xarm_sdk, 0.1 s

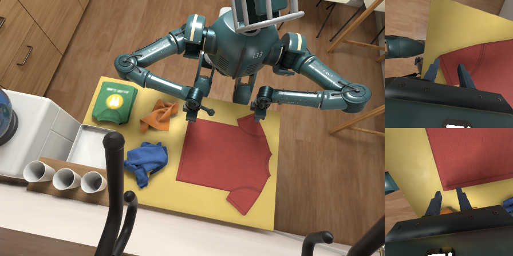R 333 -158 816, 0 0 -100, 100 0 0, 36. L 259 165 816, -1 18 -98, 100 0 -1, 44. Base. Camera 735 -144 1796, -33 0 -94, -17 98 6
right.set_servo_cartesian([332.8, -158.5, 816.3, 179.9, -0.1, 90.0])
right.set_gripper_position(279)
left.set_servo_cartesian([258.9, 165.2, 815.5, -179.6, -10.1, 90.0])
left.set_gripper_position(341)
base.move(0.0, 0.0, 0.0)

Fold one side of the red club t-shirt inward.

right.set_servo_cartesian([331.2, -160.1, 795.3, 179.8, -0.1, 90.1])
left.set_servo_cartesian([257.7, 163.4, 794.8, -179.6, -10.1, 90.1])
base.move(-0.1, -0.2, 0.0)
